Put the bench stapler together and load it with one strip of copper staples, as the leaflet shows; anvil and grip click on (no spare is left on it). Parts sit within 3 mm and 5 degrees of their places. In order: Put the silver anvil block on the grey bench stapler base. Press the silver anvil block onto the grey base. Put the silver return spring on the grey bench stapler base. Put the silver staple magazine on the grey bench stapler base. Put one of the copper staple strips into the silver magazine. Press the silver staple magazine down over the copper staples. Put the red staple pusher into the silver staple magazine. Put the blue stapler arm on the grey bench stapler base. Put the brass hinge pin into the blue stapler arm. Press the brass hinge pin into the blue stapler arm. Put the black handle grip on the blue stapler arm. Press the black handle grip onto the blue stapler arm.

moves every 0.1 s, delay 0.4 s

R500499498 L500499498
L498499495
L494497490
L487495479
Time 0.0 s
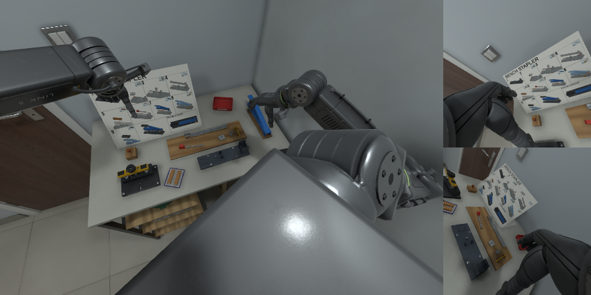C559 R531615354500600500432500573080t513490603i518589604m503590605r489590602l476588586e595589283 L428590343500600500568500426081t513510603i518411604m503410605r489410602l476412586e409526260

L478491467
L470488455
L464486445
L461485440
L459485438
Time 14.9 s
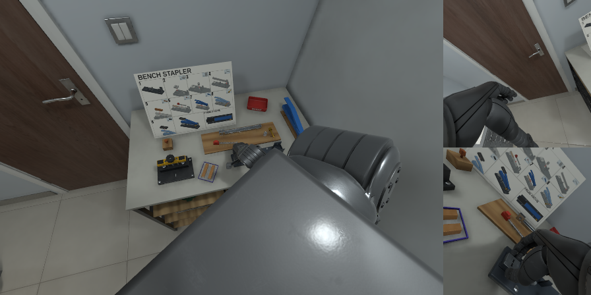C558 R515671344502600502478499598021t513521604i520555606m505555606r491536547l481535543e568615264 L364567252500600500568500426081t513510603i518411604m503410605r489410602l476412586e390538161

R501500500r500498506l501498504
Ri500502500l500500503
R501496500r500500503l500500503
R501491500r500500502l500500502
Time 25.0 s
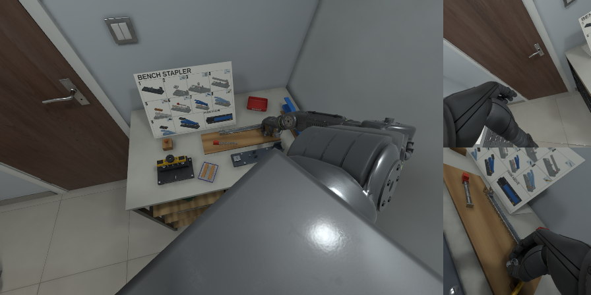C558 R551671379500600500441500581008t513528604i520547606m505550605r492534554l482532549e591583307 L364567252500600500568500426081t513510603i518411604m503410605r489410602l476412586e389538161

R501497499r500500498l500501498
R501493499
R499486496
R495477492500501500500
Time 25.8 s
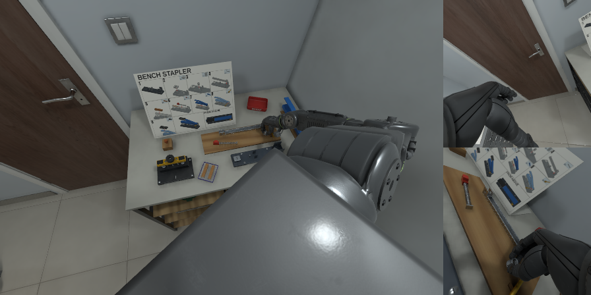C558 R551669379500600500441500581008t513528605i520547605m505550606r492533550l482533545e592582306 L364567252500600500568500426081t513510603i518411604m503410605r489410602l476412586e389538161

R464482447500508500500r499501499
R464488447501508500500
R468498454501507501500
R476512465
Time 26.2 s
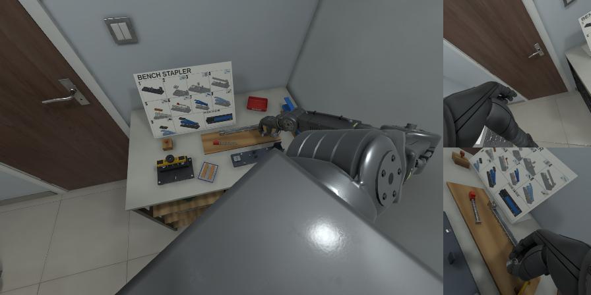C558 R545661370500600499444500583008t513528605i520547605m505550605r492534549l482534544e596581297 L364566252500600500568500426081t513510603i518411604m503410605r489410602l476412586e389538161

R484520477500503501500
R492520488
R497515495
hold
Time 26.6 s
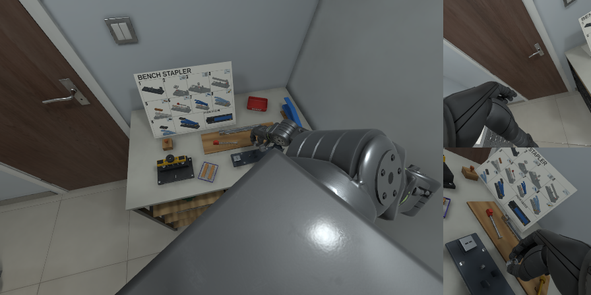C558 R533657353500600500452500587008t513528605i520547605m505550605r491535548l482534544e594593280 L364567252500600500568500426081t513510603i518411604m503410605r489410602l476412586e390538161

hold
hold
hold
hold
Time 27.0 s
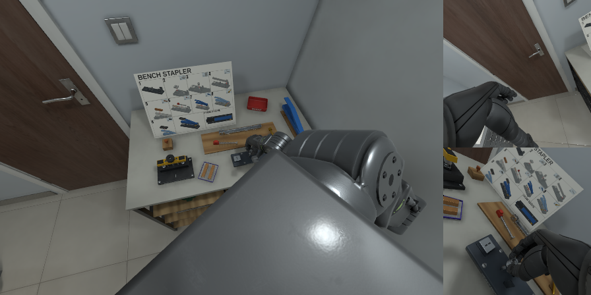C558 R529663347499600500454499589008t513528605i520547605m505550605r491535548l482534544e589599274 L364567252500600500568500426081t513510603i518411604m503410605r489410602l476412586e390538161

hold
hold
R501500500
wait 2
R501501500498500500500
R501502500497500500500
R501503500496500500500
R501504500496500501500
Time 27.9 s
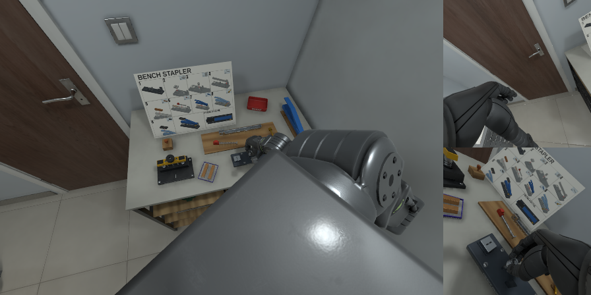C558 R529664347499600500454499589008t513528605i520547605m505550605r491535548l482534544e589599274 L364567252500600500568500426081t513510603i518411604m503410605r489410602l476412586e390538161

R501504500
R501505499
R501508499
R501511499
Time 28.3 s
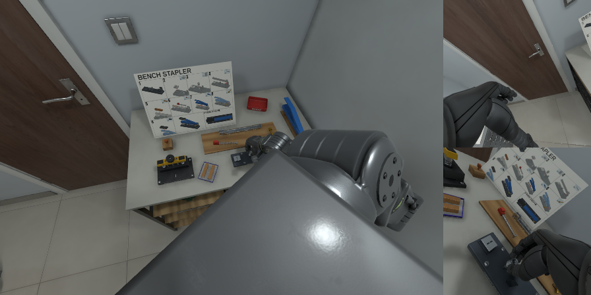C558 R529665347499600497454502589008t513528605i520547605m505550605r491535548l482534544e589598275 L364567252500600500568500426081t513510603i518411604m503410605r489410602l476412586e390538161

R501510499
R501508500
hold
hold
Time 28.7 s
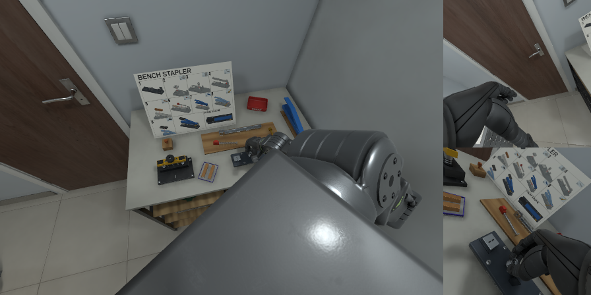C558 R529667347498600495454504589008t513528605i520547605m505550605r491535548l482534544e589598276 L364567252500600500568500426081t513510603i518411604m503410605r489410602l476412586e390538161

hold
hold
Rt501504499i499498499m500498499
R501499499t499500500i500499500m500499500
